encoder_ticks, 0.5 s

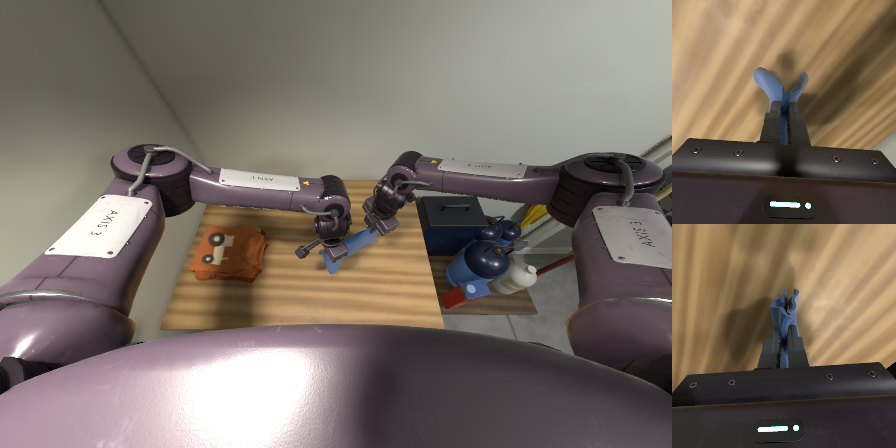R joints 80 33 -107 90 -58 -10 24, 506 -119 598, 12 11 -99, -85 -50 -16, 8. L joints 79 13 -108 94 -72 -21 111, 426 19 598, 15 5 -99, 85 50 15, 8. Torso joints 940. Base. Head 0 58. Camera 127 -1 1236, 53 0 -85, 0 -100 0
2961,2424,830,3068,1383,1929,2322,8,2946,2198,820,3114,1234,1806,3309,8,940,0,0,2048,2048,2708

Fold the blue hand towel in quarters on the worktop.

2950,2524,833,3186,1408,1833,2496,5,2973,2178,792,3101,1279,1793,3127,5,940,0,0,2048,2048,2707
